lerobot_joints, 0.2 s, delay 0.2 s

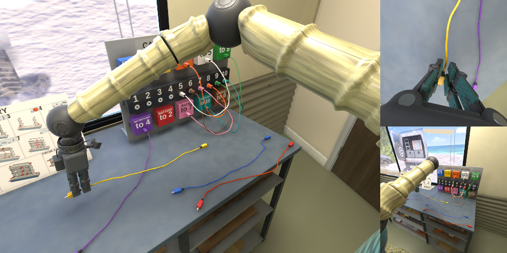R joints 107 8 56 84 -64 -54 -25, 785 153 943, 1 16 -99, -100 3 0, 14. Torso joints 706. Camera 230 162 1439, 64 -54 -55, -66 -75 -3
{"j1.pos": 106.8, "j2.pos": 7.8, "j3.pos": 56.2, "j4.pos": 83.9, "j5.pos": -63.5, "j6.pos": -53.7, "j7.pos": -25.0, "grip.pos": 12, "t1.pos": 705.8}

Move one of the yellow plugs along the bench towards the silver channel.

{"j1.pos": 102.6, "j2.pos": -1.5, "j3.pos": 56.4, "j4.pos": 73.2, "j5.pos": -62.7, "j6.pos": -53.6, "j7.pos": -20.9, "grip.pos": 0, "t1.pos": 707.0}
